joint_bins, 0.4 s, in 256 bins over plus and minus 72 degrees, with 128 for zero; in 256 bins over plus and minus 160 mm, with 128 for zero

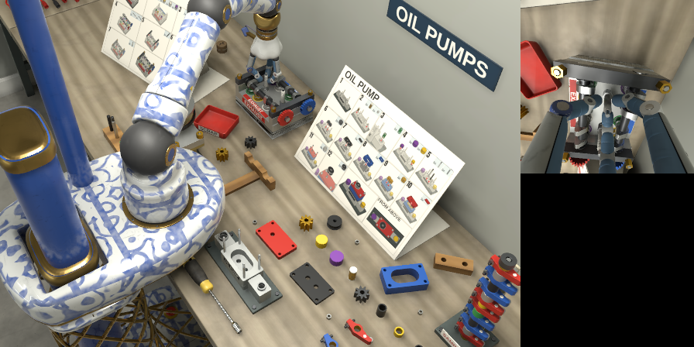R joints -36 60 -6 62 6 58 49, 564 328 105, -1 0 -100, 94 -34 0, 18, tips 0 -17 146, 15 8 146, -14 9 147. Torso joints 582. Base. Camera -211 -837 1236, 36 56 -74, 84 -54 1

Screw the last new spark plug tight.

128 128 128 127 128 128 129 16 128 131 128 125 126 128 131 126 128 128 128 128 128
